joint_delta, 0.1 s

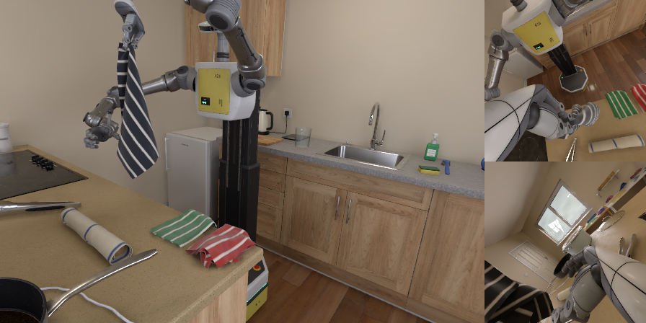R joints 51 56 -66 92 -138 -11 -62, 664 -64 1150, 4 100 -7, 100 -4 -2, 69, tips 12 7 134, 25 93 136, 7 92 135, -12 94 132. L joints 118 43 -77 73 126 -107 -100, 651 100 1479, 48 16 -87, 82 26 50, 0, tips 17 -44 135, 27 -54 136, 7 -55 136, -11 -52 132. Torso joints 889. Base. Camera 1222 1023 1400, -77 -58 -28, -61 79 4

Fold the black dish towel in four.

R491467491455491430522495t501504500i500497500m500497500r500495500 L504504495505503493421500t502481493i496511495m499505498 B500500500
